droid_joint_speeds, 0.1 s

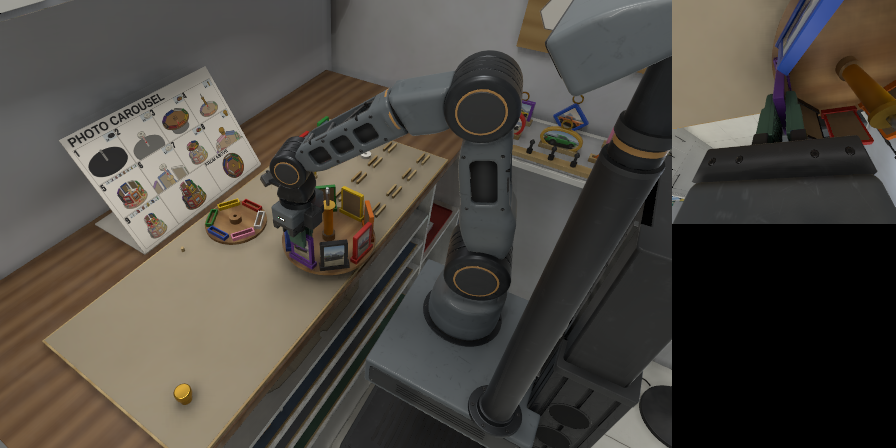R joints -13 4 123 0 53 19, 400 81 117, 0 0 -100, -9 -100 0, 9. Torso joints 443. Base. Camera -9 590 770, 39 -61 -69, -85 -53 -1

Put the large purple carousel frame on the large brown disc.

[0.00, 0.04, 0.04, 0.00, -0.08, 0.00, 1.00, 0.000, 0.000, 0.000, 0.00]
